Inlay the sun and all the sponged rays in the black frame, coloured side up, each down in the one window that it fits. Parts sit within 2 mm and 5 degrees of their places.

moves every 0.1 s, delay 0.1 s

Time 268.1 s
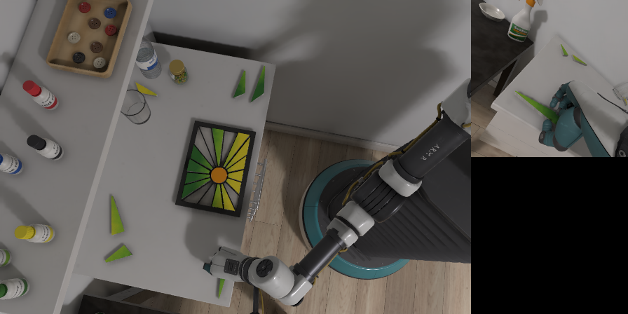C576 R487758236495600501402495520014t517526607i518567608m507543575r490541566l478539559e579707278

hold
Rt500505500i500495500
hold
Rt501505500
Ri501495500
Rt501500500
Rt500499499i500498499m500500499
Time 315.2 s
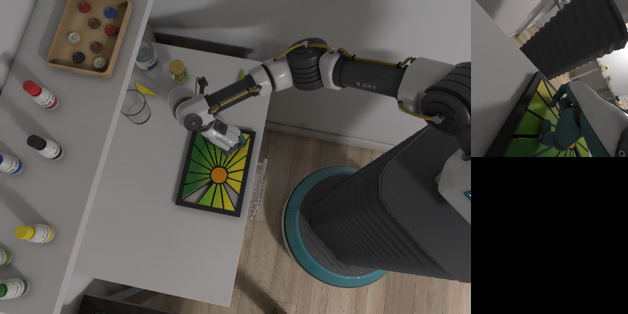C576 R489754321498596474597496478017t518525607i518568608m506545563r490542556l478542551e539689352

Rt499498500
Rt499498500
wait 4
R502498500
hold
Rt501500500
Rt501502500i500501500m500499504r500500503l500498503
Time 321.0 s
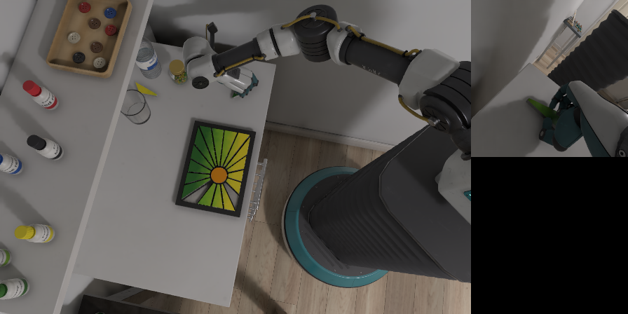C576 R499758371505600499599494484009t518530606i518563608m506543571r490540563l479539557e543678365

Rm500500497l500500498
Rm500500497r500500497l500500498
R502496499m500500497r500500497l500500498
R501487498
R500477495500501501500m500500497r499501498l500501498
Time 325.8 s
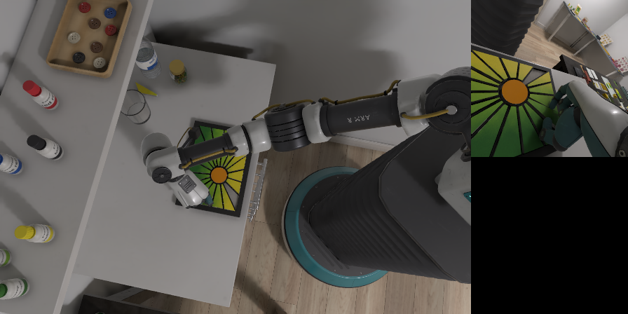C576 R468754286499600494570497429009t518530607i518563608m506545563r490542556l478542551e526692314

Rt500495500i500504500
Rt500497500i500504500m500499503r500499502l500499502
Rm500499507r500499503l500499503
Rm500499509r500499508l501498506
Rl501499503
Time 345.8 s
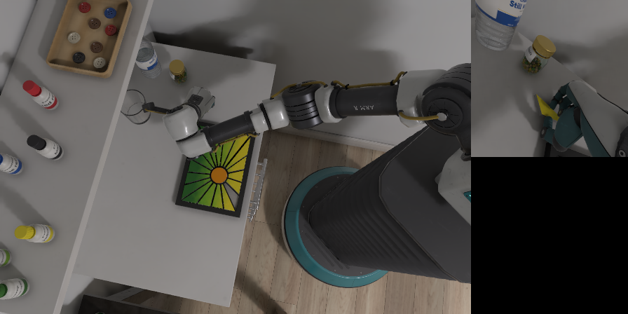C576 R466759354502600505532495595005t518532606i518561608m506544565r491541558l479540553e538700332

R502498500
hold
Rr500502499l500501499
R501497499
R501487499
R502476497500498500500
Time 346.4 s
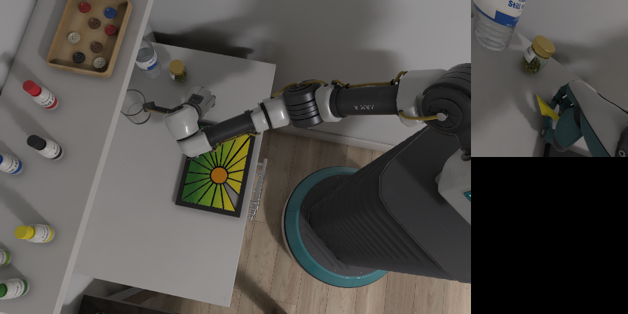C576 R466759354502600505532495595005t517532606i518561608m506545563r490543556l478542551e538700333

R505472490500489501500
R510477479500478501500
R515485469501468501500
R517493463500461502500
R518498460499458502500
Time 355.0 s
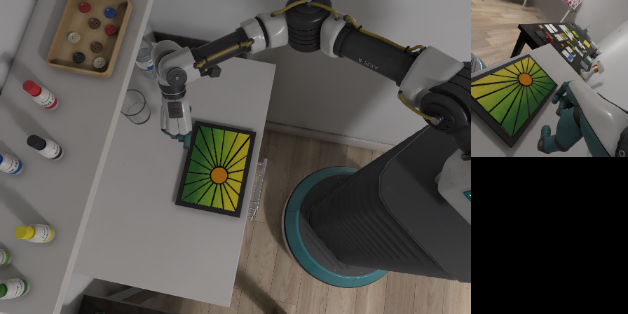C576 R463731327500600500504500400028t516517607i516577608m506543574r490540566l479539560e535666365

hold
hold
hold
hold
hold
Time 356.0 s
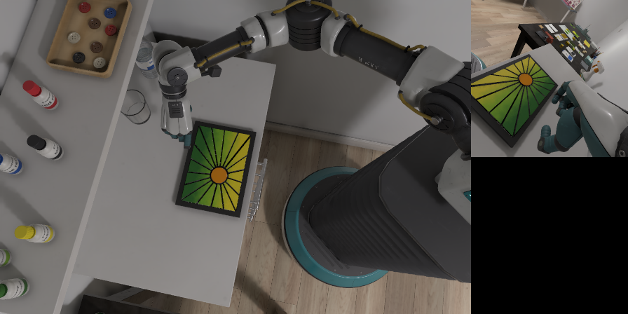C576 R463731327500600500504500400028t516517607i516577608m506543574r490540566l479539560e535666365

done
